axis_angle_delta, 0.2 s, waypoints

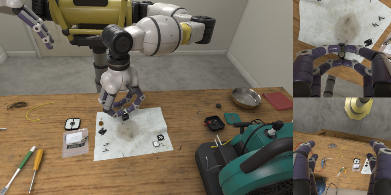R 549 -238 1170, 0 0 -100, -21 98 0, 202, tips 29 -117 235, 29 116 235, -29 116 235, -29 -116 235. L 742 194 945, 3 2 -100, 48 -88 0, 14, tips 29 20 211, 29 -20 211, -29 -10 210, -29 12 210. Camera 1317 226 1561, -73 10 -68, 8 100 5

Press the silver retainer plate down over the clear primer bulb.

right position: 0.0 0.0 0.0
left position: 0.0 0.0 0.0; rotation: -0.42 0.90 0.09 0.1; gripper: 2.2; thumb: 0.0 0.5 0.0; index: 0.0 -0.5 0.0; middle: 0.0 -0.4 0.0; ring: 0.0 0.4 0.0
